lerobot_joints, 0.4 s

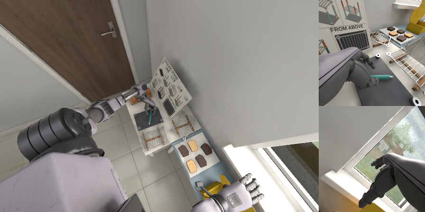R joints -25 3 140 158 40 -165, 427 -211 1128, 62 -24 -74, 75 -7 65, 96, tips 15 -12 123, 26 105 124, 5 106 125, -16 106 122, -40 102 103. L joints 3 33 64 81 -76 -41, 335 384 841, -42 -48 -77, -86 48 17, 15, tips 15 -25 124, 22 -68 125, 5 -44 74, -11 -40 66, -27 -38 59. Torso joints 630. Base. Head 55 65. Camera 195 50 1722, 24 35 -90, 82 -57 0
{"right_j1.pos": -25.0, "right_j2.pos": 2.7, "right_j3.pos": 140.0, "right_j4.pos": 157.8, "right_j5.pos": 39.8, "right_j6.pos": -165.1, "right_grip.pos": 100, "right_thumb_x.pos": 15.0, "right_thumb_y.pos": -12.1, "right_thumb_z.pos": 123.1, "right_index_x.pos": 25.9, "right_index_y.pos": 105.4, "right_index_z.pos": 124.4, "right_middle_x.pos": 5.0, "right_middle_y.pos": 106.3, "right_middle_z.pos": 125.3, "right_ring_x.pos": -16.1, "right_ring_y.pos": 106.2, "right_ring_z.pos": 121.7, "right_little_x.pos": -39.7, "right_little_y.pos": 102.0, "right_little_z.pos": 103.2, "left_j1.pos": 2.9, "left_j2.pos": 32.9, "left_j3.pos": 63.9, "left_j4.pos": 80.6, "left_j5.pos": -76.0, "left_j6.pos": -40.8, "left_grip.pos": 16, "left_thumb_x.pos": 14.8, "left_thumb_y.pos": -25.3, "left_thumb_z.pos": 124.3, "left_index_x.pos": 22.3, "left_index_y.pos": -67.5, "left_index_z.pos": 125.3, "left_middle_x.pos": 5.0, "left_middle_y.pos": -43.8, "left_middle_z.pos": 73.8, "left_ring_x.pos": -11.3, "left_ring_y.pos": -39.9, "left_ring_z.pos": 65.7, "left_little_x.pos": -27.0, "left_little_y.pos": -37.5, "left_little_z.pos": 59.4, "t1.pos": 630.4, "forward.pos": 0.0, "left.pos": 0.0, "turn_left.pos": 0.0, "pan.pos": 55.4, "tilt.pos": 64.6}

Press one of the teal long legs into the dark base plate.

{"right_j1.pos": -25.0, "right_j2.pos": 2.8, "right_j3.pos": 140.0, "right_j4.pos": 157.8, "right_j5.pos": 39.8, "right_j6.pos": -165.1, "right_grip.pos": 100, "right_thumb_x.pos": 15.0, "right_thumb_y.pos": -12.0, "right_thumb_z.pos": 123.1, "right_index_x.pos": 25.9, "right_index_y.pos": 105.4, "right_index_z.pos": 124.4, "right_middle_x.pos": 5.0, "right_middle_y.pos": 106.3, "right_middle_z.pos": 125.3, "right_ring_x.pos": -16.1, "right_ring_y.pos": 106.2, "right_ring_z.pos": 121.8, "right_little_x.pos": -39.7, "right_little_y.pos": 102.0, "right_little_z.pos": 103.2, "left_j1.pos": 4.4, "left_j2.pos": 32.5, "left_j3.pos": 61.4, "left_j4.pos": 80.9, "left_j5.pos": -78.3, "left_j6.pos": -41.5, "left_grip.pos": 16, "left_thumb_x.pos": 14.7, "left_thumb_y.pos": -25.1, "left_thumb_z.pos": 124.3, "left_index_x.pos": 22.5, "left_index_y.pos": -67.6, "left_index_z.pos": 125.3, "left_middle_x.pos": 5.0, "left_middle_y.pos": -43.9, "left_middle_z.pos": 73.7, "left_ring_x.pos": -11.5, "left_ring_y.pos": -39.9, "left_ring_z.pos": 65.8, "left_little_x.pos": -27.0, "left_little_y.pos": -37.5, "left_little_z.pos": 59.7, "t1.pos": 630.4, "forward.pos": -0.1, "left.pos": 0.0, "turn_left.pos": 0.0, "pan.pos": 55.2, "tilt.pos": 64.6}
